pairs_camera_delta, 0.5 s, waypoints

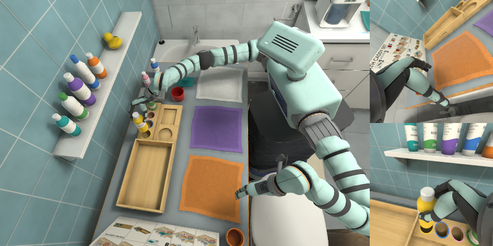R -209 -18 868, -10 93 35, -95 -19 24, 39, tips 13 9 104, 18 61 105, 4 61 105. L 236 245 698, 11 49 87, 98 -21 -1, 81, tips 13 10 103, 18 -89 104, 3 -89 105. Base. Camera 1693, -11 -49 -86

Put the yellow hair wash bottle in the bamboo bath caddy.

R: position x=+0 y=+29 z=+40 rotation rx=-0.2 ry=-0.1 rz=+0.2 grip=-15 thumb thumb_x=+2 thumb_y=+18 thumb_z=-2 index index_x=+0 index_y=-11 index_z=-3 middle middle_x=+0 middle_y=-6 middle_z=-2 | L: position x=+0 y=+0 z=+0 rotation rx=-0.1 ry=+0.0 rz=+0.0 | base forward=+0 left=+0 turn_left=+0.0
